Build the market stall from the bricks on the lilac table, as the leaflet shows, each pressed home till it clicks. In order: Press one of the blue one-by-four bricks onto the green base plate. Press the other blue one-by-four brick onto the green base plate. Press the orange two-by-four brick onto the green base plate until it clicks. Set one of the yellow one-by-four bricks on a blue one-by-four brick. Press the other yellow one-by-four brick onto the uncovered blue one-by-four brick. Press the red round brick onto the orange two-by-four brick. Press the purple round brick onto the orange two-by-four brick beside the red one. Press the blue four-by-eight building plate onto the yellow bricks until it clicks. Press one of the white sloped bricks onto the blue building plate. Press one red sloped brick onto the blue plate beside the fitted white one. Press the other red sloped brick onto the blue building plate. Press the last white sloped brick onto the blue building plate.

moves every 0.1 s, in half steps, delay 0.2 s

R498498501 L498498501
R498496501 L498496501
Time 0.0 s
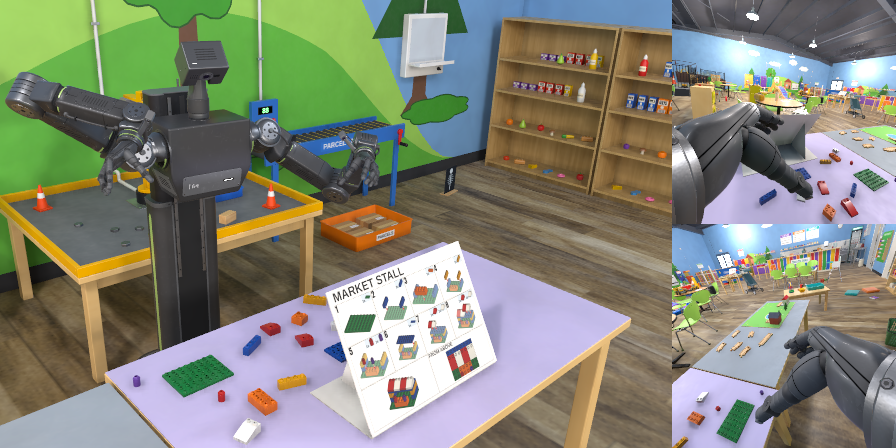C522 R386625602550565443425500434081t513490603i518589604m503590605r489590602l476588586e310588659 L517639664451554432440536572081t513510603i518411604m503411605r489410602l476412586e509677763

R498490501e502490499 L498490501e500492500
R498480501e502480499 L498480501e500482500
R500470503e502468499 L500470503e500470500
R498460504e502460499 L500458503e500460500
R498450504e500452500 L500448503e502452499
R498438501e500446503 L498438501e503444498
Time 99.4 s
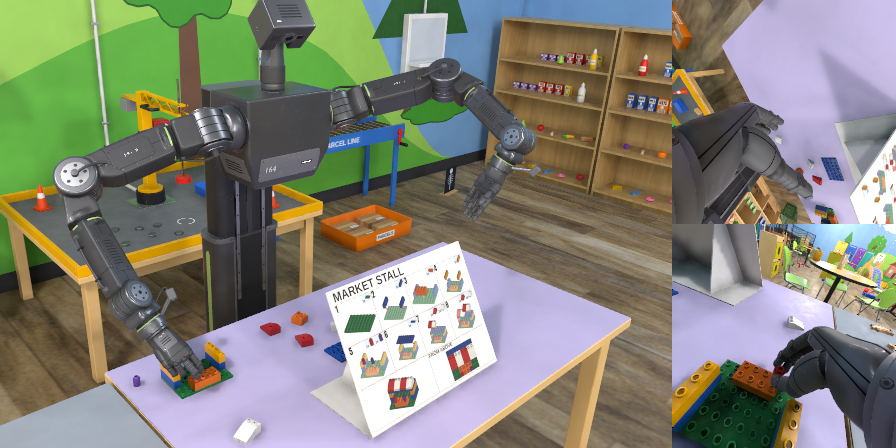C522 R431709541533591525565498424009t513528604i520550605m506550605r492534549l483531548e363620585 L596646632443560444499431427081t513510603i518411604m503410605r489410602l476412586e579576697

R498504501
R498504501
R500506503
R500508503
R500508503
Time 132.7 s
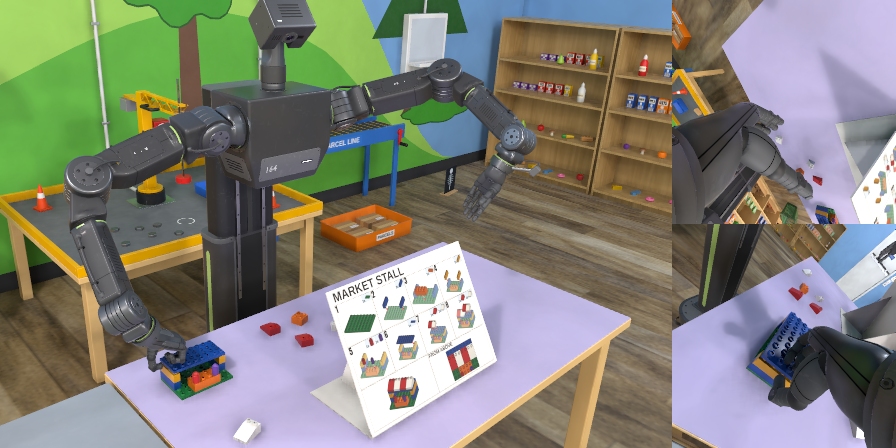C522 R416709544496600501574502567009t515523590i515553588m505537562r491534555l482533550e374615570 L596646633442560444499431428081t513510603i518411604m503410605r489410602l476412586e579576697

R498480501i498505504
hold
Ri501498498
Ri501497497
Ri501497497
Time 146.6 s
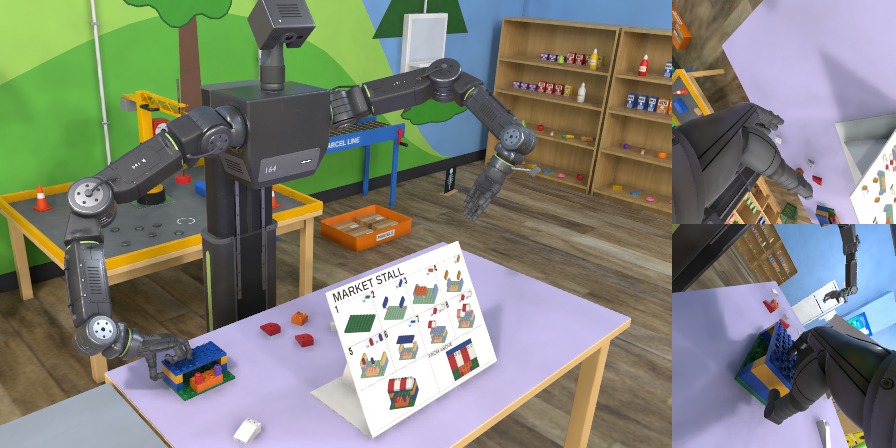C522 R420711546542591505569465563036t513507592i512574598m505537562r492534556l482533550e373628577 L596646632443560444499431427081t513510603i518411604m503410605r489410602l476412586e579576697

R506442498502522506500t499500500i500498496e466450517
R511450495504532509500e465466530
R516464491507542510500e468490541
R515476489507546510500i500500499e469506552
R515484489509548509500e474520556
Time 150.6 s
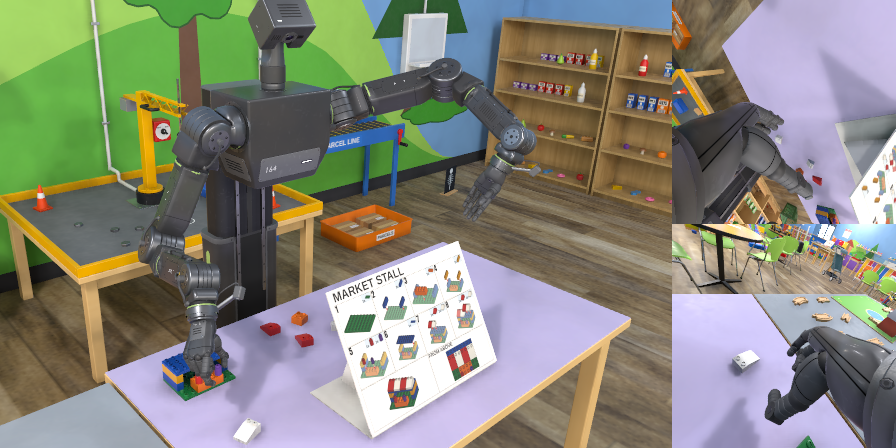C522 R450698519535593492477500403034t512507593i513571594m505537562r492534556l482533550e401669610 L596646632443560444499431427081t513510603i518411604m503410605r489410602l476412586e579576697

R564542449500532490500e585506461
R545558463500522493500e544498466
R523566481e516496478
R507568493499506498500e507498490
R499562498e505500496
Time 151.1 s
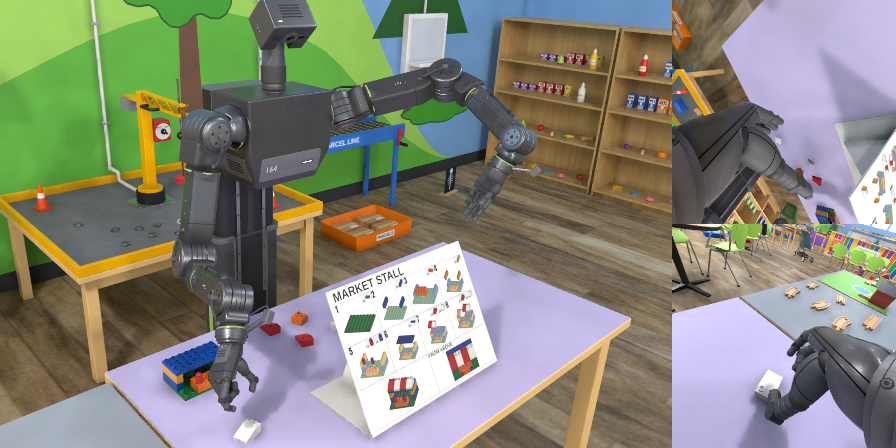C522 R463704507539590483453504412034t512507593i513571594m505537562r492534556l482533550e421672602 L596647632443560444499431427081t513510603i518411604m503410605r489410602l476412586e578576697

R498556501
R498538501
hold
hold
hold
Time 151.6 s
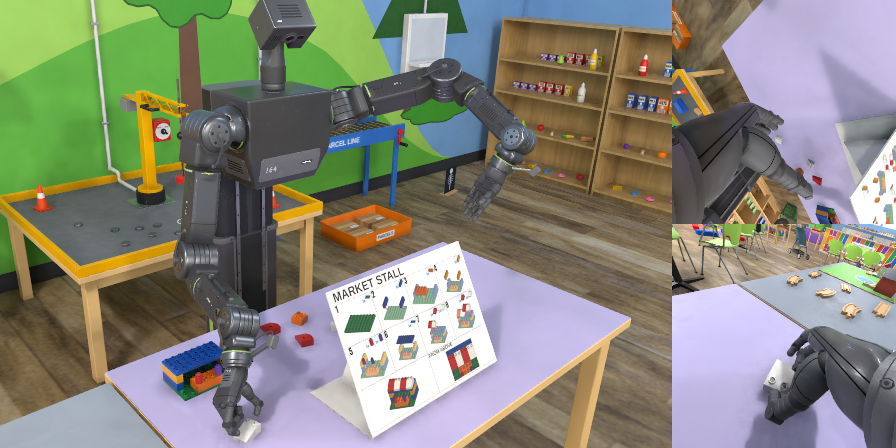C522 R464717506539590482451504413034t512507593i513571594m505537562r492534556l482533550e422672601 L596646632443560444499431427081t513510603i518411604m503410605r489410602l476412586e578576697

hold
hold
hold
R497500500
hold
hold
R499498498
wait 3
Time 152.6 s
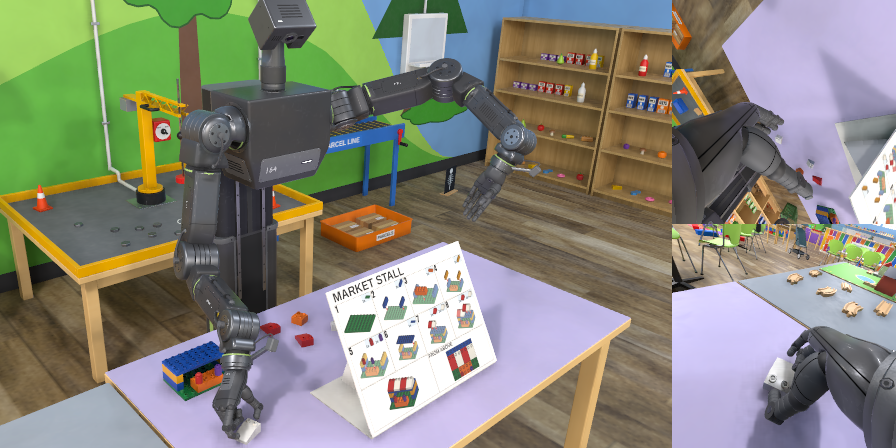C522 R464718506539590482451504413034t512507593i513571594m505537562r492534556l482533550e422672601 L596646632443560444499431427081t513510603i518411604m503410605r489410602l476412586e578576697

R498512501500500503500
R498522501
R498528501
R498526501
R498518501
hold
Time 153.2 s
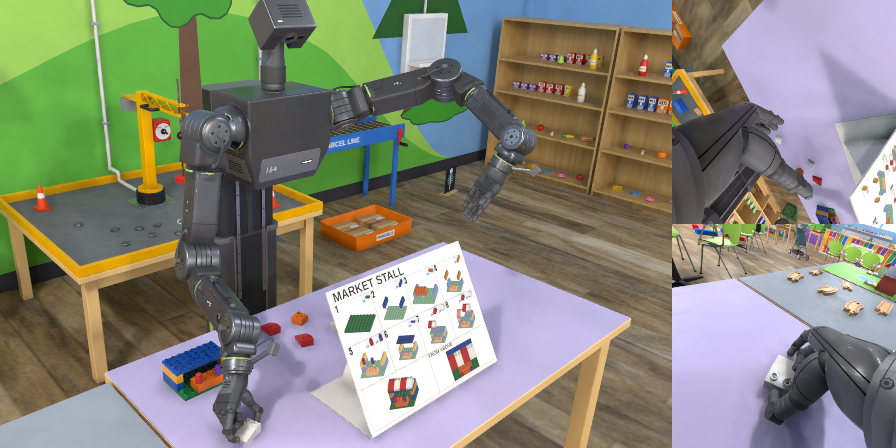C522 R464720506538591482450503413034t512507593i513571594m505537562r492534556l482533550e423672601 L596646632443560444499431427081t513510603i518411604m503410605r489410602l476412586e578576697

hold
hold
Rt501502499i500498498
Rt501506498i500495498
hold
Rt500499500i500496500m500499503
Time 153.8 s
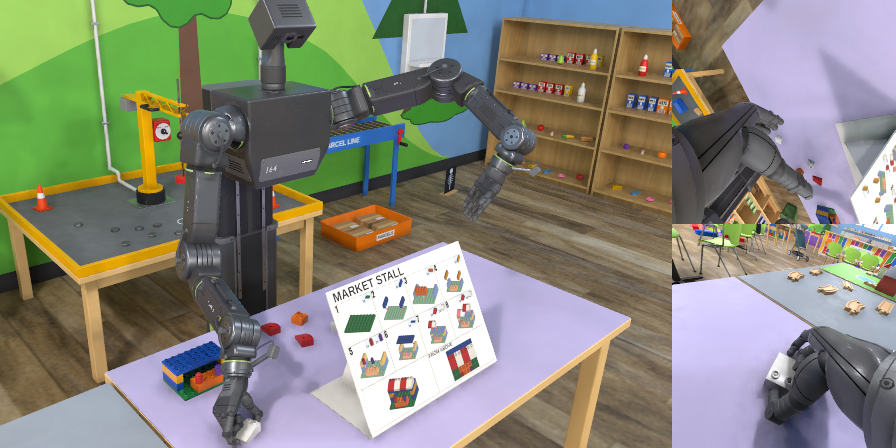C522 R464721505538591481451503413034t512507592i513571593m505537560r492534556l482533550e423672600 L596646633443560444499431427081t513510603i518411604m503410605r489410602l476412586e579576697

Rt500501499
Rt500505499i501494499m500499502r500500499
Rt500510498i501492498m500499500r500500497l500500498
Rt500511498i501490497m500500498
Rm500500498l501500498
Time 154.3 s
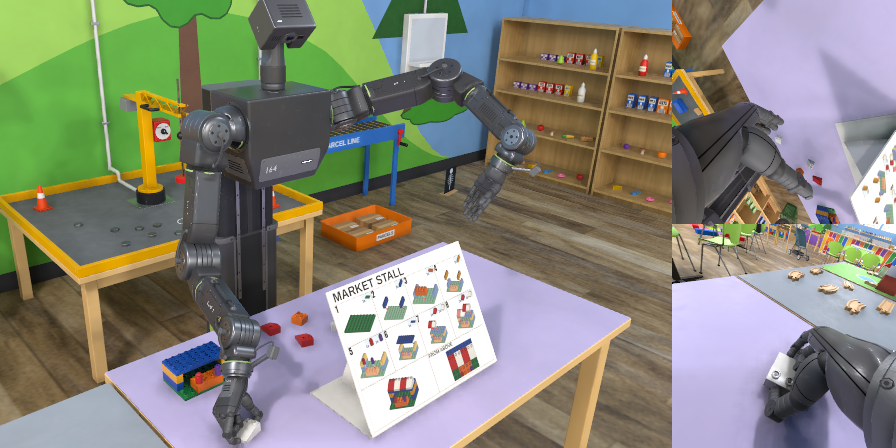C522 R464722505538591482451503413029t513510591i513566592m505537559r492534555l482533550e423672600 L596646633443560444499431427081t513510603i518411604m503410605r489410602l476412586e579576697

Rm500500498r500500498l501501498
R500506503m500500498r500500498
Rt500509498m500500498r500500498l500500498
hold
Rm500500498r500500498l500500498
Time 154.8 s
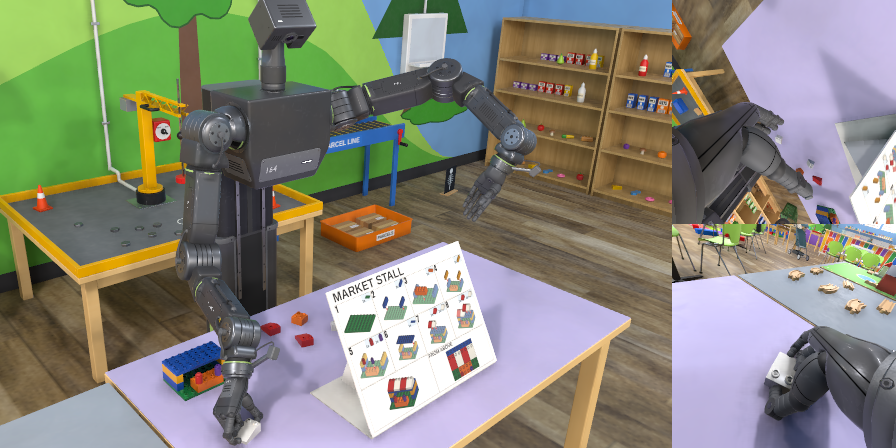C522 R464722505538591482451503413028t513511591i513566591m505538555r492534551l483534546e423672600 L596646633443560444499431427081t513510603i518411604m503410605r489410602l476412586e579576697

hold
Rt500507499i501494499r500500498l501499501
Rl501499502
hold
Rl501499502
hold
Ri500495500
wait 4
R498478501
R498452501
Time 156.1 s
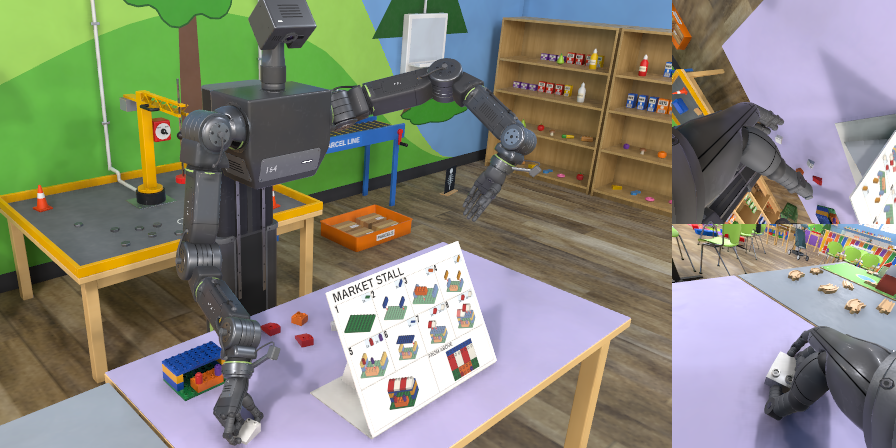C522 R464722506538591481451503413028t514511591i513567591m505538553r492534549l483532547e423672601 L596646633443560444499431427081t513510603i518411604m503410605r489410602l476412586e578576697

R498424501500500500500l500499501
R497410502
R493402507500494500500e475494493
R486404515500488500500l501499501e461494494
R473422527500476500500
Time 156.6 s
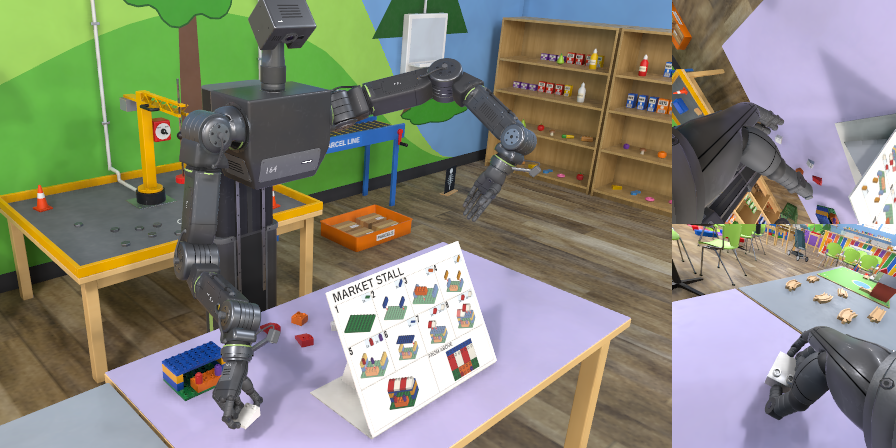C522 R464710506538591482450503413028t513512591i513567591m505538553r492534549l483531548e422672601 L596646632443560444499431427081t513510603i518411604m503410605r489410602l476412586e578576697

R460444541500464500500i501495499l501499501
R453464551500456500500
R451474555500452500500
R451482558500450500500
R451486558499450498500
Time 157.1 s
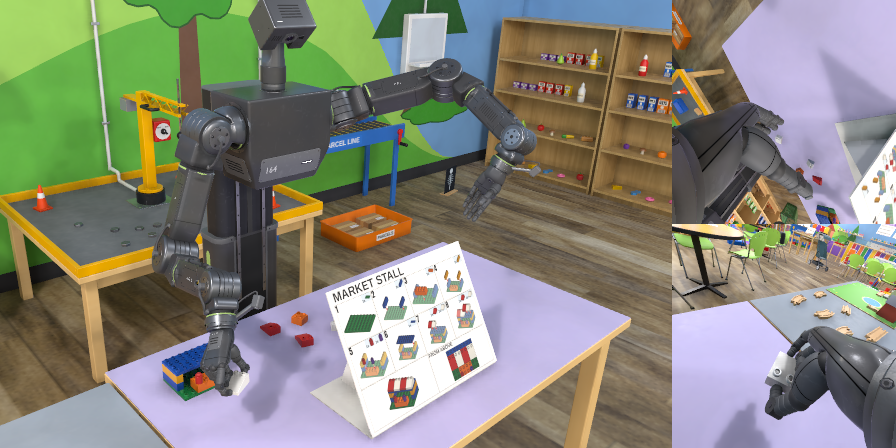C522 R458697513540591489469503405028t513512591i513568592m505538553r492534549l483529549e409670603 L596646632442560444499431427081t513510603i518411604m503410605r489410602l476412586e578576697

R449492556499450498500
R449494556502452499500
R449496556502452499500
R449498556500450500500
R449500556499450498500
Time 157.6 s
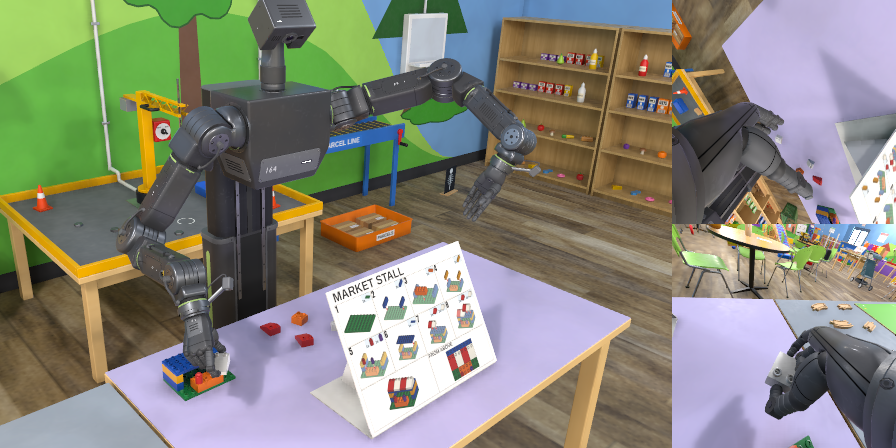C522 R447695526541591505506503400028t513512591i513568592m505538553r492534549l483529549e384660609 L596646632442560444499431427081t513510603i518411604m503410605r489410602l476412586e579576697

R449502556499452498500
R449506556500452500500
R451510555500452500500
R451512555500452500500
R451514555502452499500
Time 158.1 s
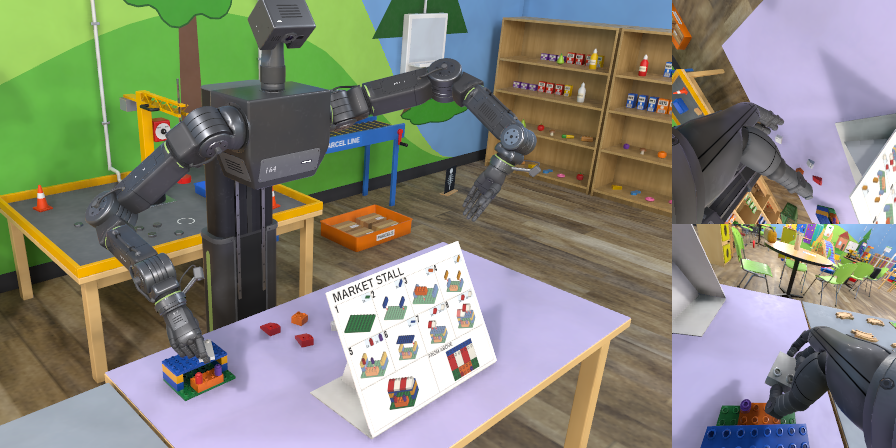C522 R438696537538591517537502407028t513512591i513568592m505538553r492534549l483529549e370649611 L596646632443560444499431427081t513510603i518411604m503410605r489410602l476412586e579576697

R454520553500454497500
R458532548499458498500
R470542534500470500500
R482546520
R493534510
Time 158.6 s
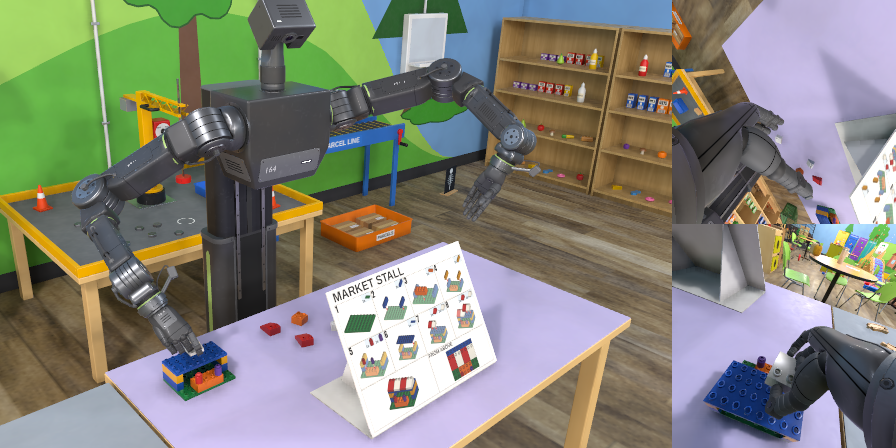C522 R429700548531591528565502424028t513512591i513568592m505538553r492534549l483529549e363639613 L596646632443560444499431427081t513510603i518411604m503410605r489410602l476412586e579576697

R498518504500498500500
hold
hold
R498500501
hold
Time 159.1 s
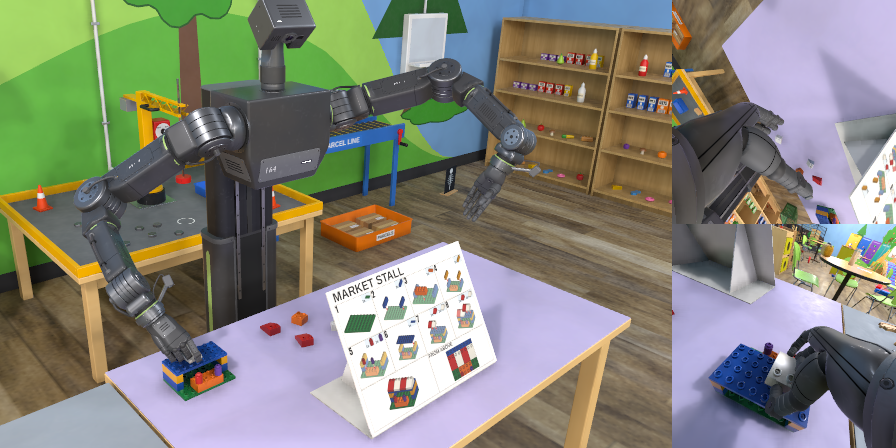C522 R428706550529591530568503427028t513512591i513568592m505538553r492534549l483529549e364641613 L596646632443560444499431427081t513510603i518411604m503410605r489410602l476412586e579576697

R498502501498500501500
R498508504492502503500
R498512504
R498512504494502502500
R498508501496500501500
R498506501
R498506501501500502500
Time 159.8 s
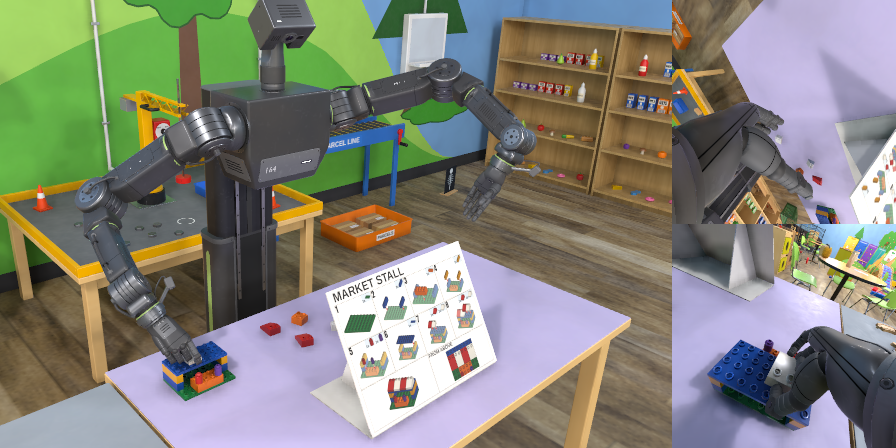C522 R428707550528592527568501426028t513512591i513568592m505538553r492534549l483529549e364641614 L596646632443560444499431427081t513510603i518411604m503410605r489410602l476412586e579576697

R498506501505500504500
R500506500510500510500
R500508500515500514500
R500508500515500514500
hold
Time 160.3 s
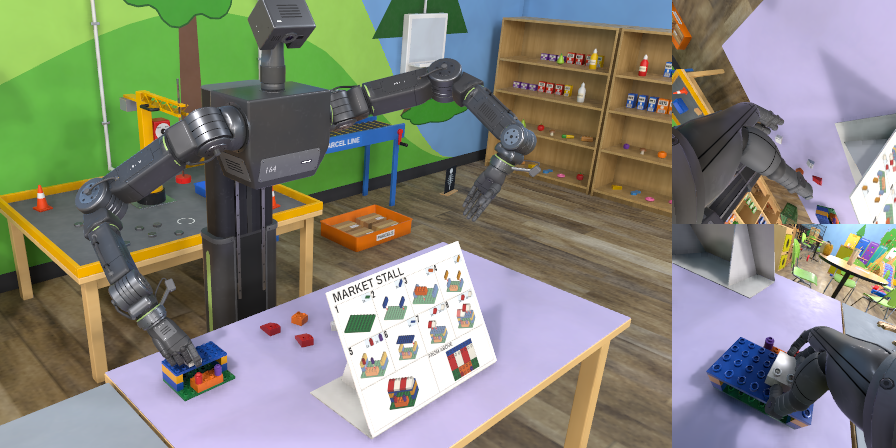C522 R427709550526592529568504426028t513512591i513568591m505538553r492534549l483529549e364641613 L596646632443560444499431427081t513510603i518411604m503410605r489410602l476412586e579576697

Ri500496500l501500502
hold
hold
R500500503t500505500i500497500
R500498503t500502500i500499500l500500499e496492495
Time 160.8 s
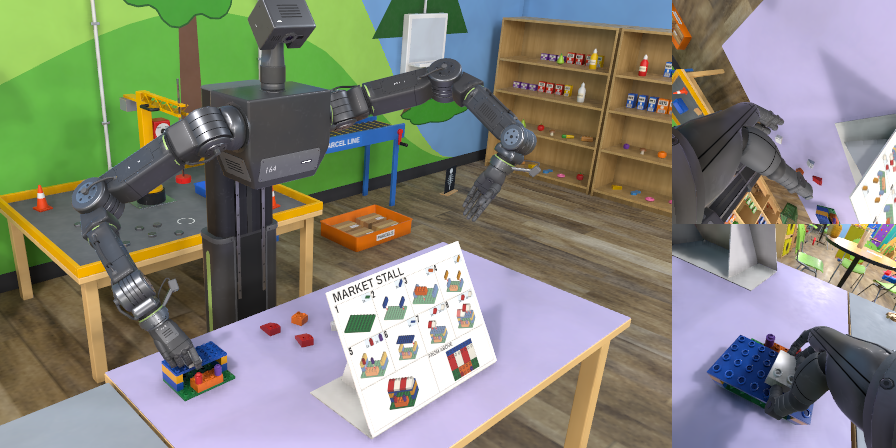C522 R427709550521592534567512427028t513512591i513568591m505538553r492534549l484529551e364640609 L596646633443560444499431427081t513510603i518411604m503410605r489410602l476412586e579576697

R500496503t500499500i500501500
R500492503t499499500i500501500
R500478503t499498500i500502501
R500464500t500497501i500502502
R505456494t501497502i500502503
R513460483i500501502m500499504r500500502l500501500
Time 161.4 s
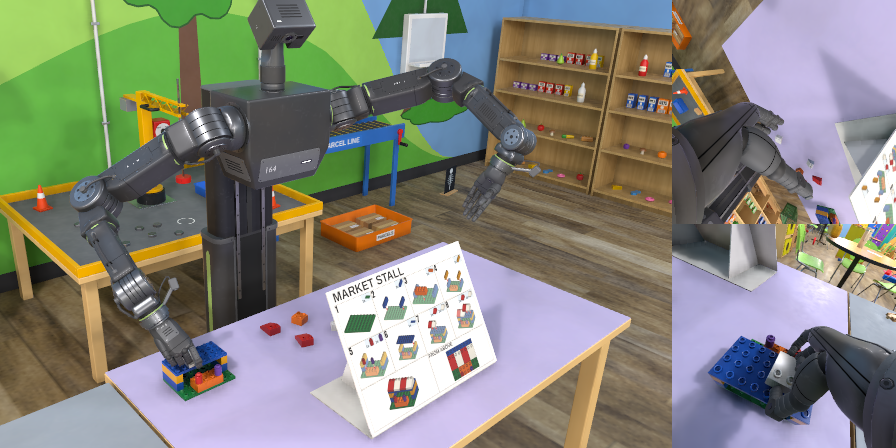C522 R427708550520592535567513427031t512510591i513570591m505538553r492534548l483529550e363638608 L596646632443560444499431427081t513510603i518411604m503410605r489410602l476412586e579576697

R524474468m500498506r500501504l500502501
R531492458t500499500m500499506
R525514467i499500500m500500505r500500503l500502501
R514530482t499500500m500500504
R505536494r500500502
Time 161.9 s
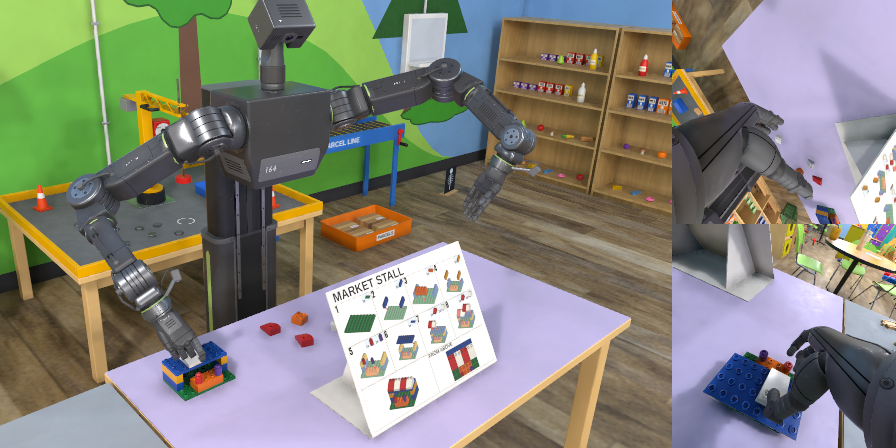C522 R431701546520592535567513427034t513507593i513571594m505536558r492534552l483531551e364636604 L596646632443560444499431427081t513510603i518411604m503410605r489410602l476412586e579576697

R500534500r500500502
R498528501t501500500l500501499
R498528504
R498524504r500500501
R499520506t497499502
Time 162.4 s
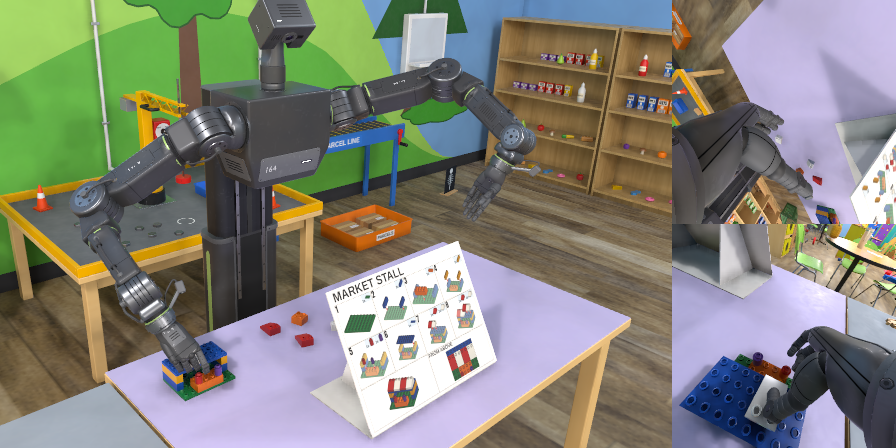C522 R433707543520592535567513427034t515508592i512572594m505536562r492534555l482532551e366639600 L596646633443560444499431427081t513510603i518411604m503410605r489410602l476412586e579576697

R501508504t495499502
R504496502t494499502
R506494498t493499502
R505500496
R503510498t495499501
